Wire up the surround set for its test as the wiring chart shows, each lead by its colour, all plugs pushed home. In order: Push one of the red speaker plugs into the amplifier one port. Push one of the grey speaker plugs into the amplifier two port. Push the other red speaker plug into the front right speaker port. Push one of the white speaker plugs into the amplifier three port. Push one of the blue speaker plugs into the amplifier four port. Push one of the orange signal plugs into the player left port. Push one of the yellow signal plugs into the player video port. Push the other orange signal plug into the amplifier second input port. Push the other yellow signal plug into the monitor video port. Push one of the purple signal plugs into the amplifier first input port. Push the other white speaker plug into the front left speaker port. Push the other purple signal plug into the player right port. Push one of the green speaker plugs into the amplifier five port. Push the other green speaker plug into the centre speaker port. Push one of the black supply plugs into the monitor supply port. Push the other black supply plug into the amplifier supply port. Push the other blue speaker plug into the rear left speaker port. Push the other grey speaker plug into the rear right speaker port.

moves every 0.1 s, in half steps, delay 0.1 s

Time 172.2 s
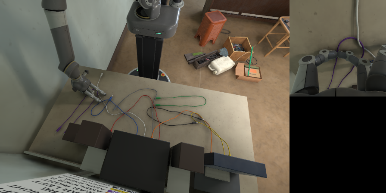C564 R398715356499600491594498467000t500487659i530625657m500507661r470621660e421560406

R500500500t500511493i500495505m500482488r500498501
R500494502t500515491i500491508m500477484r500494505
R496484507497500495500i500491507r500492506
R492478517496500491500i500492506r500493505
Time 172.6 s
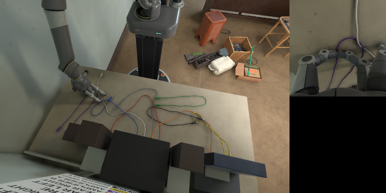C564 R398714357499600491594498467000t500487658i530620661m500506661r470617664e421560407

R486476532495500485500i500492506m500477483r500495503
R483478539492500480500t500515490i500492505r500499501
R481484547494500482500i500492505
R480490551495500488500r500503498
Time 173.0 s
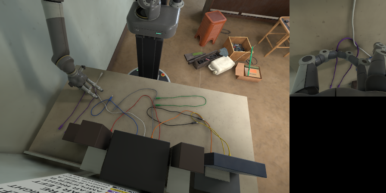C564 R396709362509599487594487467000t500488659i530610668m500506661r470605672e416561423

R482496551i500494504
R481500555i500494503
R480500557500500498500
R479500555i500498501
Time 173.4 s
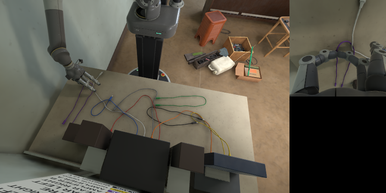C564 R392708374514598485593481468000t500488659i530603673m500506661r470605672e413562436

R479500555i500497501
R481500555i500496502
R481500555i500497501
R480500557i500497501
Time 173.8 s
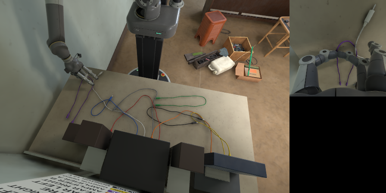C564 R387708386515598485593481468000t500488659i530598675m500506661r470605672e413562445

R481500555
R481500555
R481500553
R482500549
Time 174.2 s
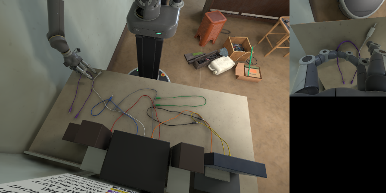C564 R383708398515598485593481468000t500488659i530595676m500506661r470605672e414563453

R487500536
R493500519
R496500507
hold
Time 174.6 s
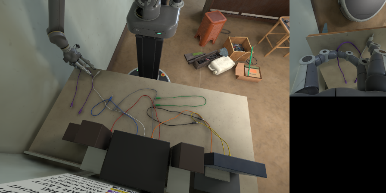C564 R380708406515598485593481468000t500488659i530595676m500506661r470605672e415563459

hold
hold
hold
hold
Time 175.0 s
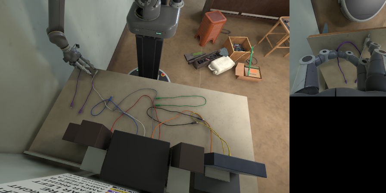C564 R380708407515598485593481468000t500488659i530595676m500506661r470605672e415563459

hold
hold
hold
hold
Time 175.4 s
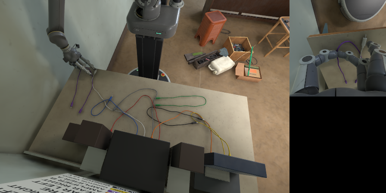C564 R380708407515598485593481468000t500488659i530595676m500506661r470605672e415563459

hold
hold
hold
hold
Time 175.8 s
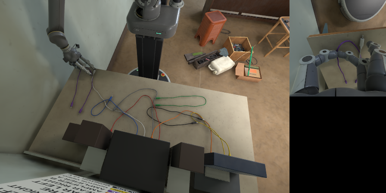C564 R380708407515598485593481468000t500488659i530595676m500506661r470605672e415563459

hold
hold
Rm500477484r500504497
Rt500508494i500509496m500487489r500509494
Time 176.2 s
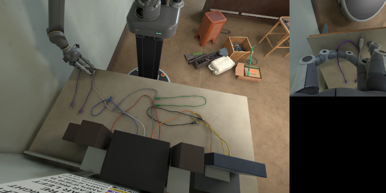C564 R380708407515598485593481468000t500488659i530595676m500506661r470605672e415563459

Rt500496499i500520489m500504496r500510493
Rt500489499i500523486m500514499r500517487
Rt500488501i500520486m500516500r500511492
Rt500490501i500513490
